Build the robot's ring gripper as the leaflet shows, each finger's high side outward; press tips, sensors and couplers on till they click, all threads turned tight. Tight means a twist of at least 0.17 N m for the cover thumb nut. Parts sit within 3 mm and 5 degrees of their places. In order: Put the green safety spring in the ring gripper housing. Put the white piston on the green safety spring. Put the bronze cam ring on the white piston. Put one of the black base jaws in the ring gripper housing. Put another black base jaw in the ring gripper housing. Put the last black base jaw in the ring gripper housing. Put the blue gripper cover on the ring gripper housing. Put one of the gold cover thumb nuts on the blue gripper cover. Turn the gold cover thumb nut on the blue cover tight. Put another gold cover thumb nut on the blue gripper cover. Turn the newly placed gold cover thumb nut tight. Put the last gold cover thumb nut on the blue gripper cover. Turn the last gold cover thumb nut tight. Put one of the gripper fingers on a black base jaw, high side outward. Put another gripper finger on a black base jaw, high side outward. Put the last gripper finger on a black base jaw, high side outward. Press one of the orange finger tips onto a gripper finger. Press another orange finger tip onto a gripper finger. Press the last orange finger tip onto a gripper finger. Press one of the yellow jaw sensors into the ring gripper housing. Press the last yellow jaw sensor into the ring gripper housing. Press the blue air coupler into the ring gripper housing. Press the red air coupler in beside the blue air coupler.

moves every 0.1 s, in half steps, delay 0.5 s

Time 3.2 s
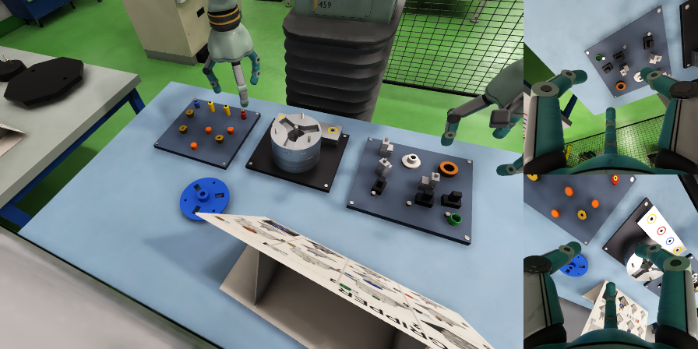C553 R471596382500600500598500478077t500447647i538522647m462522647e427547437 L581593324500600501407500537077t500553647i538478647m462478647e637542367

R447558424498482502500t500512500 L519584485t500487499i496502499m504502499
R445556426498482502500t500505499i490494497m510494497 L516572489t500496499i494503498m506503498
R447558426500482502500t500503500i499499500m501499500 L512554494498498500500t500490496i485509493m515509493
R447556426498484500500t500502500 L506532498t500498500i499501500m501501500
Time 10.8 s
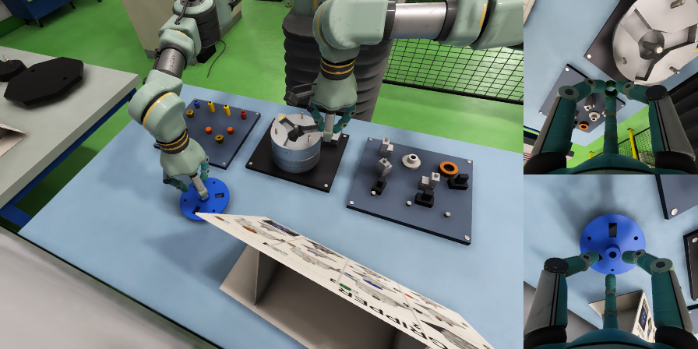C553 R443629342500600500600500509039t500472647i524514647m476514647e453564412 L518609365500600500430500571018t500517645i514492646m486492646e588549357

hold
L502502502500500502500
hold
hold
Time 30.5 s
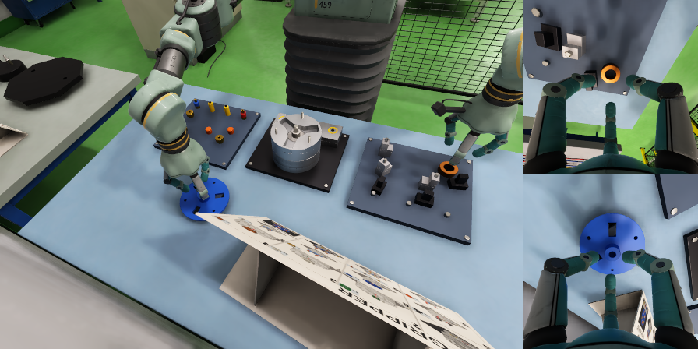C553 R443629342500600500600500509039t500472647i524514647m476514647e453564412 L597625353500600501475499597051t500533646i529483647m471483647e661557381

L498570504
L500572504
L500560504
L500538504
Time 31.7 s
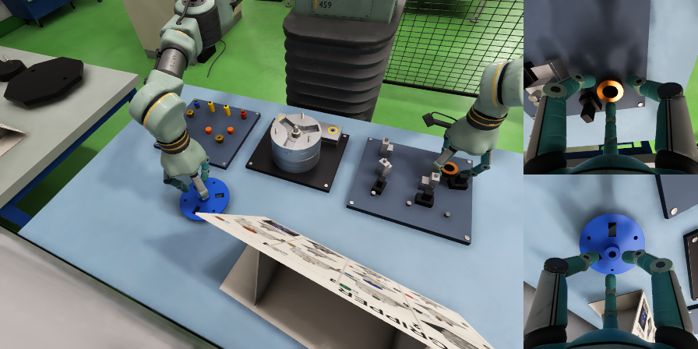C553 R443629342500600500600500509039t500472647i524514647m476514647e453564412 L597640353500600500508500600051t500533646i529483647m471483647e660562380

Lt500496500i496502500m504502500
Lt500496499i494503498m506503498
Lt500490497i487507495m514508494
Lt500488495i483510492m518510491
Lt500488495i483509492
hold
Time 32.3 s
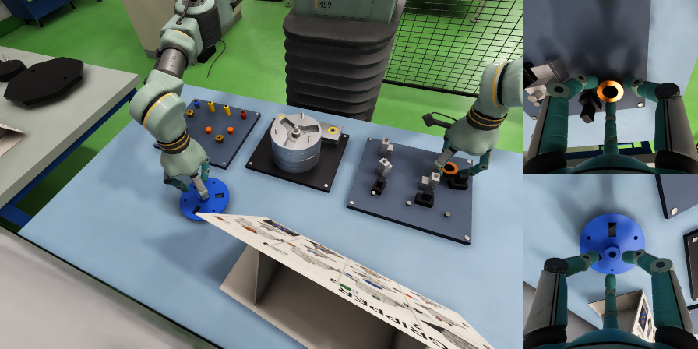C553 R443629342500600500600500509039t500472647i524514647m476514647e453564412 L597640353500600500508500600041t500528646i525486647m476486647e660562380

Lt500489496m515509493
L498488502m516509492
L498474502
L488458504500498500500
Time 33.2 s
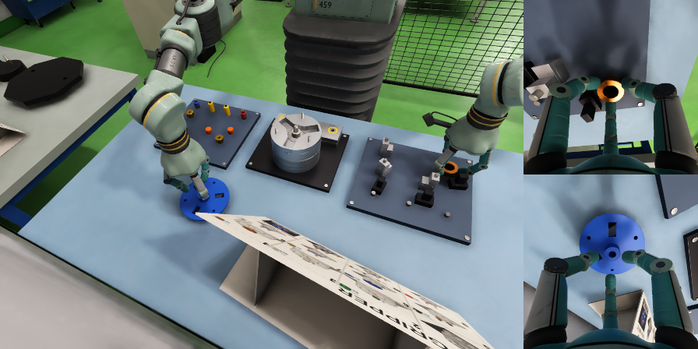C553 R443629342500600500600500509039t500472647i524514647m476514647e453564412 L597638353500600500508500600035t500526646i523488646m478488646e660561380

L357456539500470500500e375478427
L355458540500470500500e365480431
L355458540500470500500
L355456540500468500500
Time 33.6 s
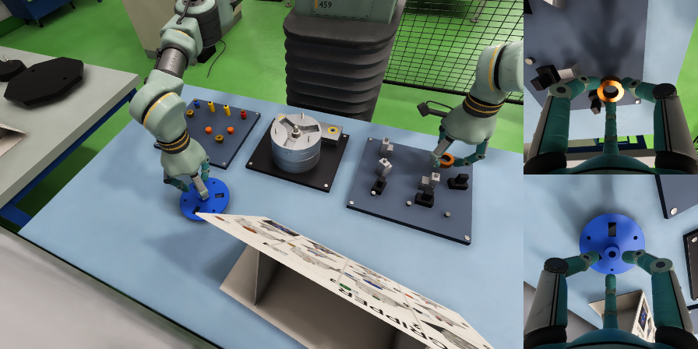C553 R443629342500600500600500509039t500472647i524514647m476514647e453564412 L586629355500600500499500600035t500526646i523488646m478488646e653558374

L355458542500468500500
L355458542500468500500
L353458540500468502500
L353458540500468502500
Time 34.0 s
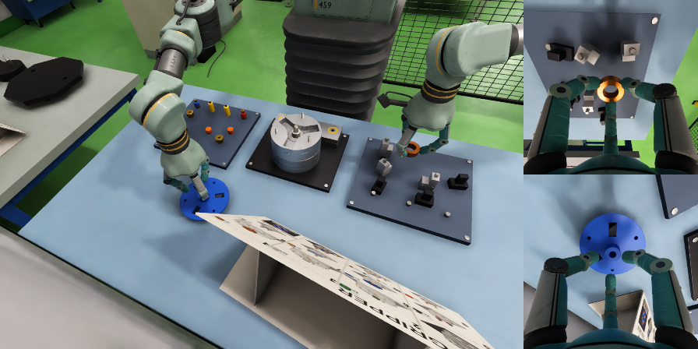C553 R443629342500600500600500509039t500472647i524514647m476514647e453564412 L564623360500600500483500599035t500526646i523488646m478488646e633555363

L355458540500468502500
L355458540500470500500
L361468539500470500500
L367486537498472500500
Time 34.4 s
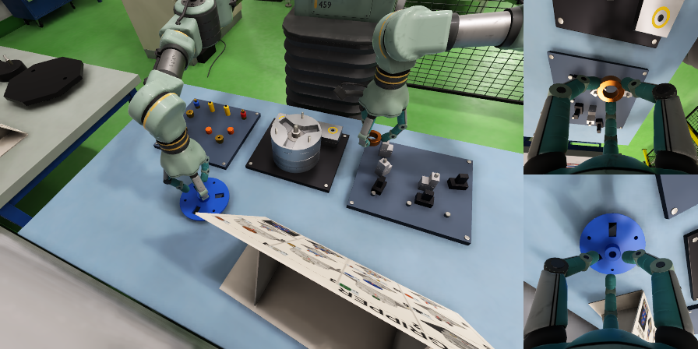C553 R443629342500600500600500509039t500472647i524514647m476514647e453564412 L544617365501600500468500595035t500526646i523488646m478488646e610553357

L393508530498476502500
L431530521
L466534511500492502500
hold
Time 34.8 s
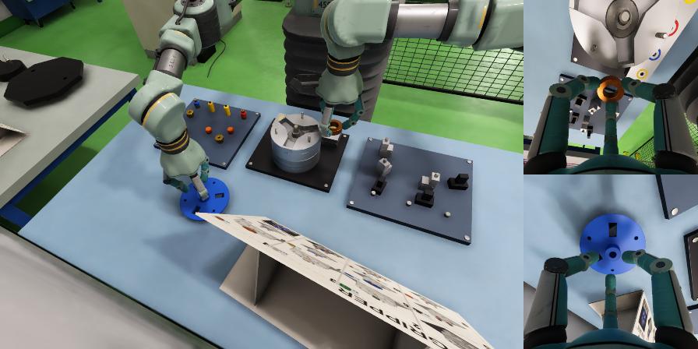C553 R443629342500600500600500509039t500472647i524514647m476514647e453564412 L522611371501600501453500588035t500526646i523488646m478488646e587550357

hold
L502502502
Lt500488495i483508492m515509493
hold
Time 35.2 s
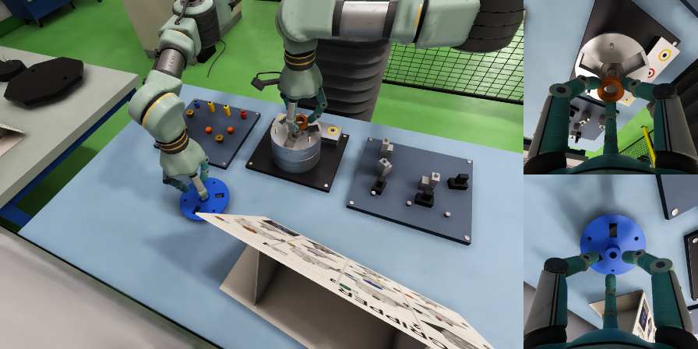C553 R443629342500600500600500509039t500472647i524514647m476514647e453564412 L505614375501600500442500582035t500526646i523488646m478488646e573552359

hold
hold
hold
L504496500m517509493
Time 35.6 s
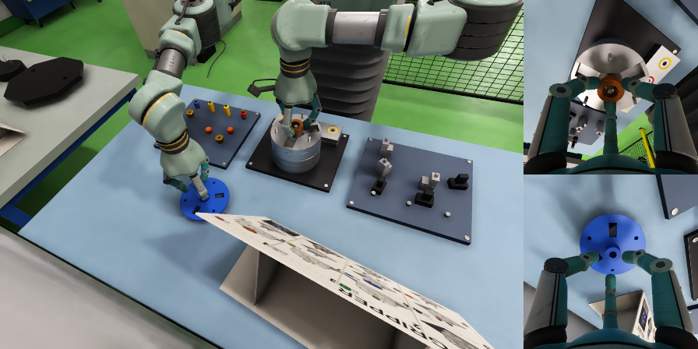C553 R443629342500600500600500509039t500472647i524514647m476514647e453564412 L505616375500600500442500581035t500526646i523488646m478488646e573554359

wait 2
L504498502
Le498508500
hold
Li484508493m516509493
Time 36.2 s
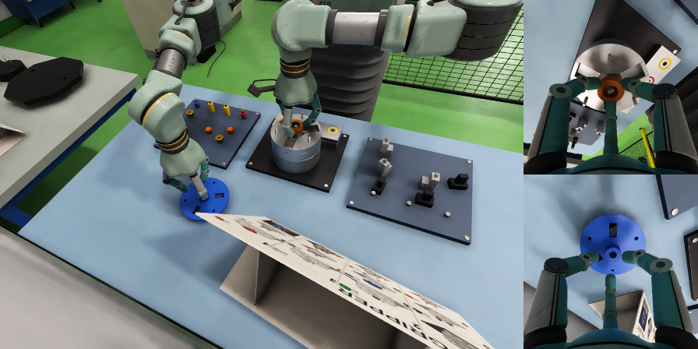C553 R443629342500600500600500509039t500472647i524514647m476514647e453564412 L505616375500600500442500581035t500526645i522487646m478488646e573554359

hold
L502502502
L502506502
L502512502
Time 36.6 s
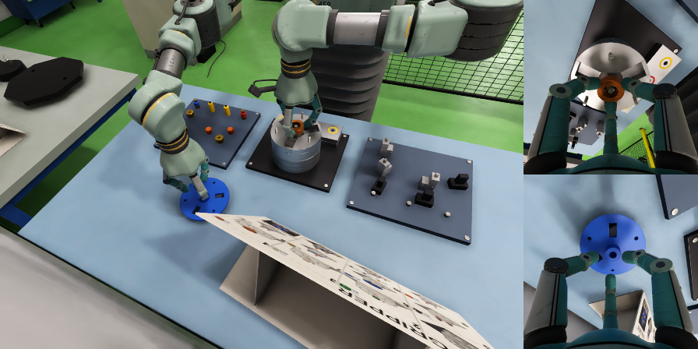C553 R443629342500600500600500509039t500472647i524514647m476514647e453564412 L505616375500600500442500581035t500526645i522487646m478488646e574554359

L502516502
L502520502
L502524502
L502518502
Lt500489496i485508493m515508493
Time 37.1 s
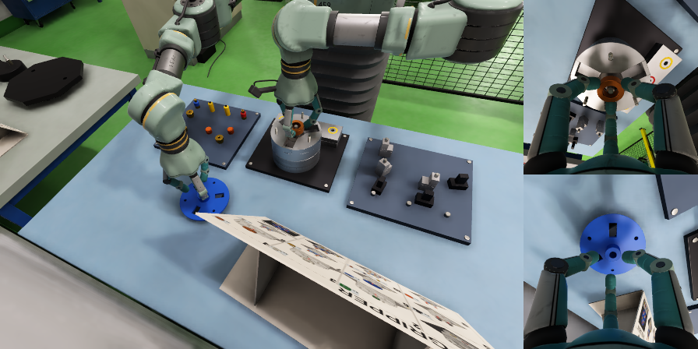C553 R443629342500600500600500509039t500472647i524514647m476514647e453564412 L505617375500600500442500581035t500526645i522487646m478488646e574555359

hold
hold
hold
Lt500495498i492504497m508504497
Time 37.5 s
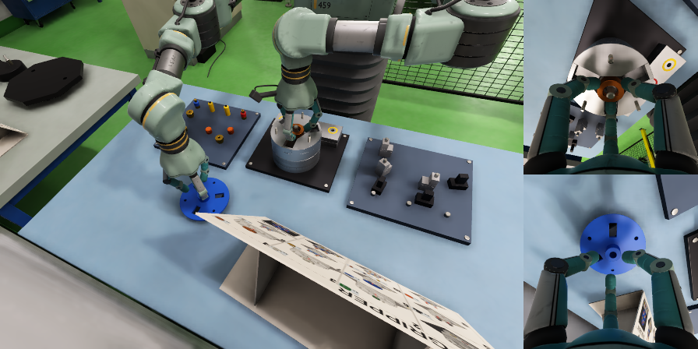C553 R443629342500600500600500509039t500472647i524514647m476514647e453564412 L505620375500600500442500581035t500526645i522487646m478488646e574557359

Lt500501500i499500500m500500501
Lt500502500i501499500m499499500
Lt500502500i502499500m498499500
Lt500503500i503498500m497498499
hold
Lm497498500
Lt500502500i501499500
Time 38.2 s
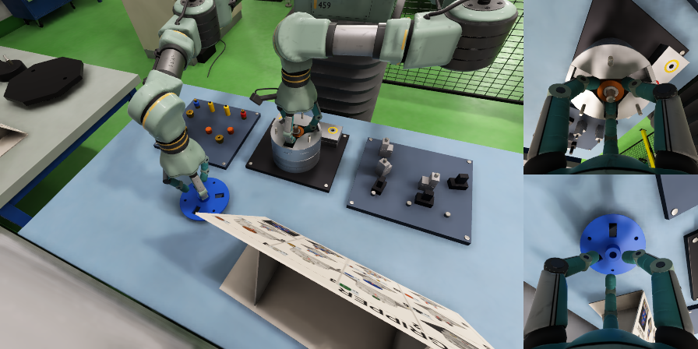C553 R443629342500600500600500509039t500472647i524514647m476514647e453564412 L505621375500600500442500581039t500528646i524486646m476486647e574558359

L502488502i501499500
L502468502t500502501i501499500
L514446493500502500500
L537428479500504500500
L566436457500506500500
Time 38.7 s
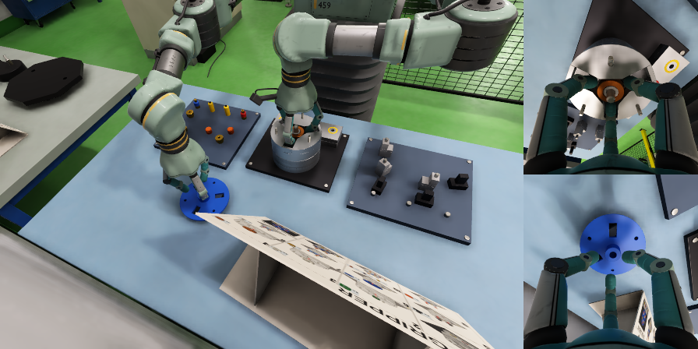C553 R443629342500600500600500509039t500472647i524514647m476514647e453564412 L505621375500600500442500581046t500531646i527485646m473484646e574558359

L594464438500508500500e595478484
L613496426500512500500e615502484
L623520417500512500500
L627532415500514500500
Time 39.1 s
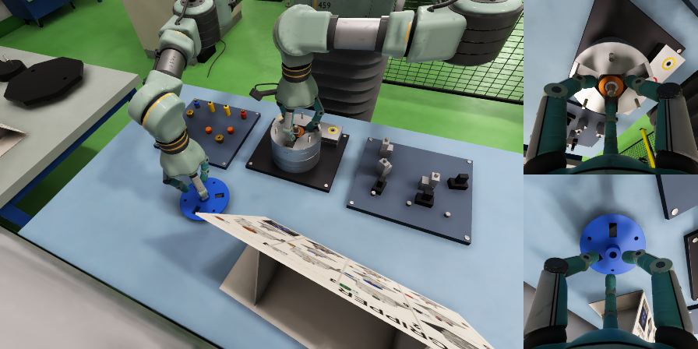C553 R443629342500600500600500509039t500472647i524514647m476514647e453564412 L507615374500600500443500582048t500533647i528484646m472484646e575553359

L627536415500514500500
L625536419500514500500
L619538421500512500500
L605538430498510498500
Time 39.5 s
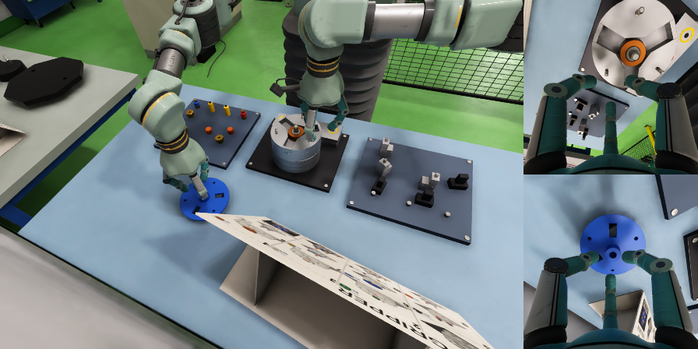C553 R443629342500600500600500509039t500472647i524514647m476514647e453564412 L524613361500600500448500585048t500533647i528484646m472484646e592551356

L586536443498508498500
L561530462498506498500
hold
L516508493
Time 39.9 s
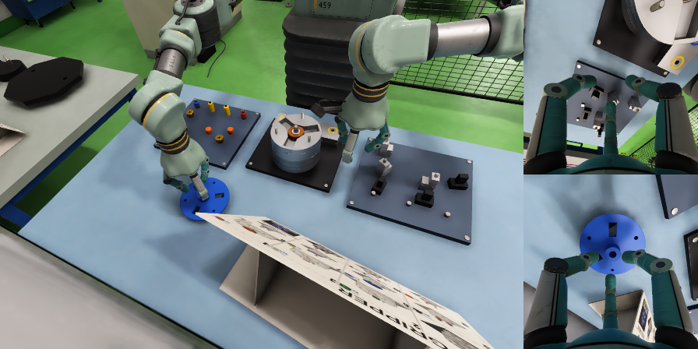C553 R443629342500600500600500509039t500472647i524514647m476514647e453564412 L543619348499600501454499589048t500533647i528484646m472484646e611554357

hold
hold
hold
hold
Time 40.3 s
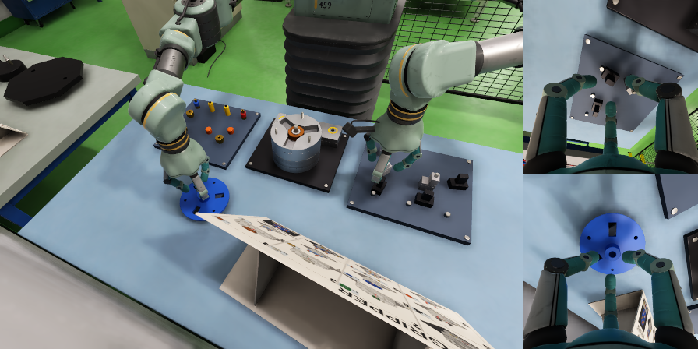C553 R443629342500600500600500509039t500472647i524514647m476514647e453564412 L552623342500600500457500590048t500533647i528484646m472484646e621556359

hold
L496496502
hold
L496496504
hold
L498496504
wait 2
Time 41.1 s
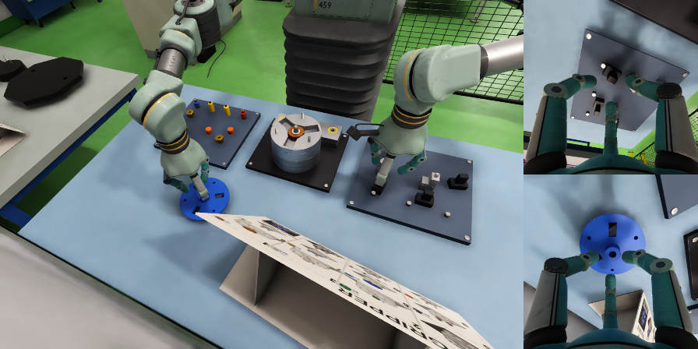C553 R443629342500600500600500509039t500472647i524514647m476514647e453564412 L553624342500600500457500590048t500533647i528484646m472484646e621556359

L500498502t500491500i494504500m507504500
L500500502500502500500t500497499i498502499m503501499
Lt500492497i490506496m511506496
L500502504t500495500i497502500m504502500
Lt500498501m501501501
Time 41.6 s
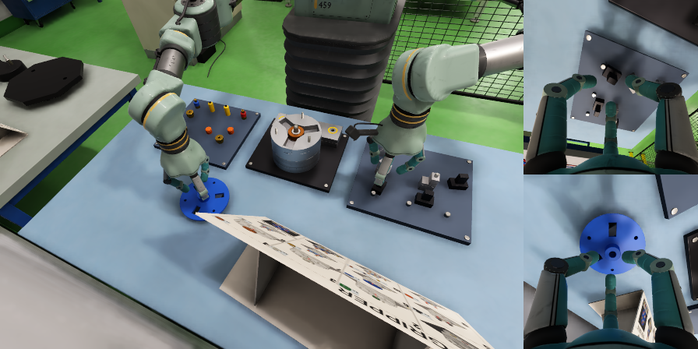C553 R443629342500600500600500509039t500472647i524514647m476514647e453564412 L552624342500600500457500590048t500532647i527484646m473484646e621556359

L500502504500502500500t500499501i500500502m500500502
L500506502i500500501m500500501
L502514502500504500500t500492497i491505496m509505496
L502530502t500499500i498501500m501501500
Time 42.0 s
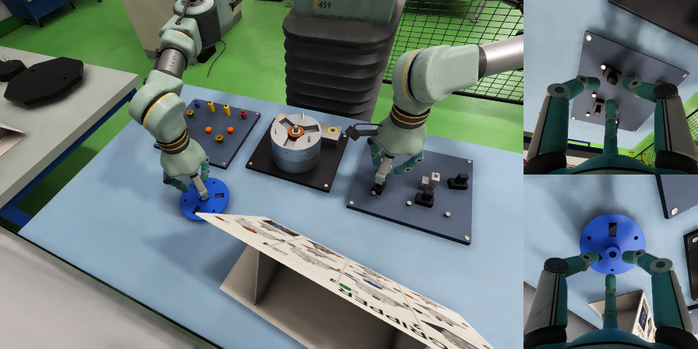C553 R443629342500600500600500509039t500472647i524514647m476514647e453564412 L553624342500600500457500591031t500523646i521488645m480489645e621556359

L500544504t500496499i494503498m506504498
L500548504500502500500t500503502i502498502m497498502
L498540504t500497499i496502498m505503498
L500526504t500502501i503498502m496498502
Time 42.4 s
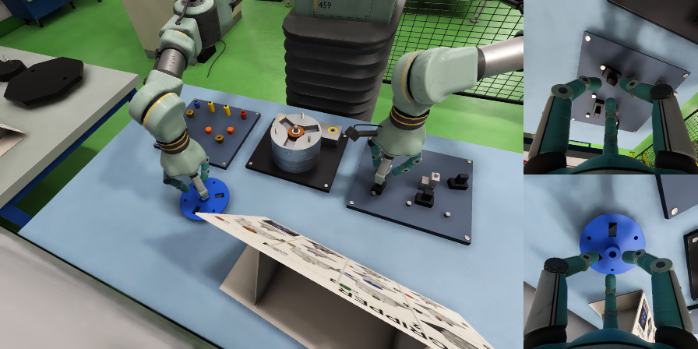C553 R443629342500600500600500509039t500472647i524514647m476514647e453564412 L553626342500600500459500591023t500520645i517490645m484491645e621557359

Lt500502501
L500504502
hold
hold
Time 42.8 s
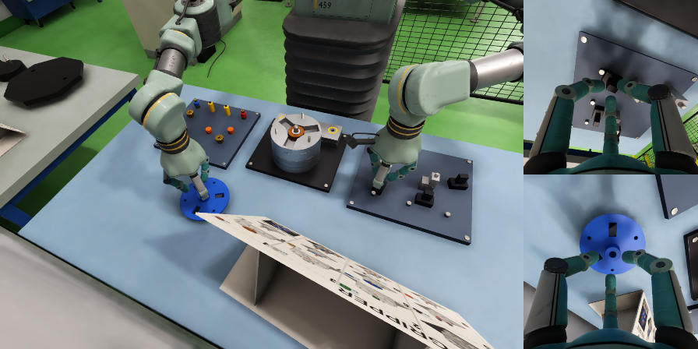C553 R443629342500600500600500509039t500472647i524514647m476514647e453564412 L553633342500600500460500592020t500519645i515491645m485492645e620561358

hold
Lt500496500i496502500m504502500
Lt500495500i496503500m505502500
Lt500495500i495503500m505503500
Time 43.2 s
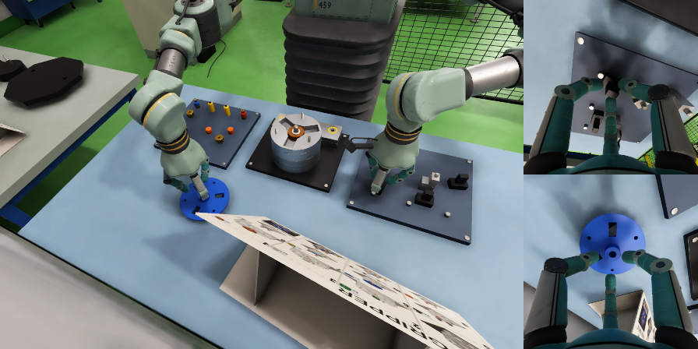C553 R443629342500600500600500509039t500472647i524514647m476514647e453564412 L553634342500600500460500592028t500522647i519489647m481489647e620562358

Lt500495500i495503500m505503500
Lt500499499i498501499m502501499
Lt500496498i494503497m506504497
Lt500492496i490506494m511506494
Lt500495498i494503497m507504496
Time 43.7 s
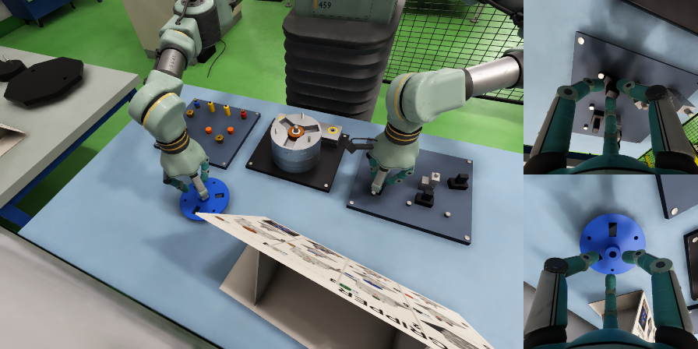C553 R443629342500600500600500509039t500472647i524514647m476514647e453564412 L553634342500600500460500592019t500517647i515491647m485491647e620562358

Lt500494498i494503497m507505496
Lt500493497i493504496m508506495
L500492504i492505496m509507495
L500480504
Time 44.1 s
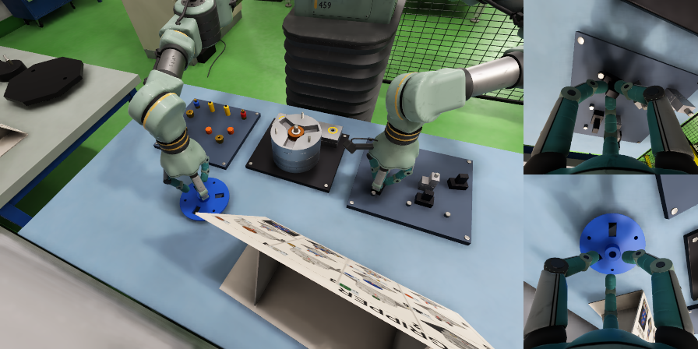C553 R443629342500600500600500509039t500472647i524514647m476514647e453564412 L553634342500600500460500592011t500514646i510494645m488493646e620562358

L494460504
L476436513500498500500
L453416522500494500500
L423410537500492500500t500491496i491505495m510508494
L402412548500488500500t500490495i490506494m512508493
